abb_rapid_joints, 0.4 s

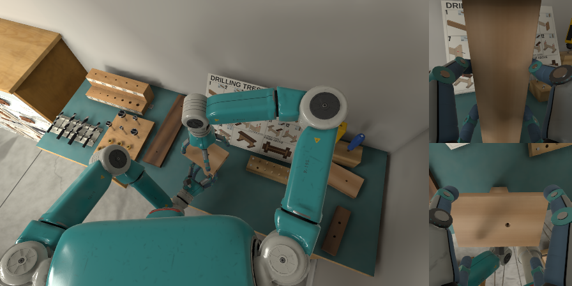R joints 102 47 -84 113 -74 80 79, 371 -102 291, -1 -1 -100, -100 -10 1, 126, tips 0 -71 123, 73 0 122, 0 73 122, -71 0 123. L joints 79 -1 -129 100 -28 -96 -90, 369 -95 121, 79 -62 0, -44 -55 71, 79, tips 0 47 123, 45 0 122, 0 -45 122, -48 0 123. Torso joints 568. Base. Camera 28 -166 1025, 44 4 -90, -4 -100 -7
T_ROB_R: MoveAbsJ [102.3,47.1,-83.9,113.4,-73.6,80.2,79.4], vmax, fine, tool0;
T_ROB_R: g_MoveTo 126.1;
T_ROB_R: Set_thumb [0.0,-71.0,122.6];
T_ROB_R: Set_index [72.5,0.0,122.1];
T_ROB_R: Set_middle [0.0,72.5,121.9];
T_ROB_R: Set_ring [-70.7,0.0,122.6];
T_ROB_L: MoveAbsJ [79.1,-0.6,-129.0,99.7,-28.2,-95.6,-89.5], vmax, fine, tool0;
T_ROB_L: g_MoveTo 79.2;
T_ROB_L: Set_thumb [0.0,47.5,122.6];
T_ROB_L: Set_index [45.1,0.0,122.4];
T_ROB_L: Set_middle [0.0,-45.1,122.5];
T_ROB_L: Set_ring [-47.6,0.0,122.6];
Set_torso [568.3];
Set_base [0.0,0.0,0.0];

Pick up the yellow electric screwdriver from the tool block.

T_ROB_R: MoveAbsJ [102.0,55.9,-84.2,115.8,-72.0,81.3,85.2], vmax, fine, tool0;
T_ROB_R: g_MoveTo 100.5;
T_ROB_R: Set_thumb [0.0,-57.6,123.1];
T_ROB_R: Set_index [52.8,0.0,123.0];
T_ROB_R: Set_middle [0.0,53.0,122.7];
T_ROB_R: Set_ring [-51.3,0.0,123.2];
T_ROB_L: MoveAbsJ [79.1,-0.6,-129.1,99.7,-28.2,-95.6,-89.5], vmax, fine, tool0;
T_ROB_L: g_MoveTo 64.0;
T_ROB_L: Set_thumb [0.0,6.4,108.6];
T_ROB_L: Set_index [-13.9,-6.0,83.4];
T_ROB_L: Set_middle [8.0,14.8,83.5];
T_ROB_L: Set_ring [5.4,-7.0,95.7];
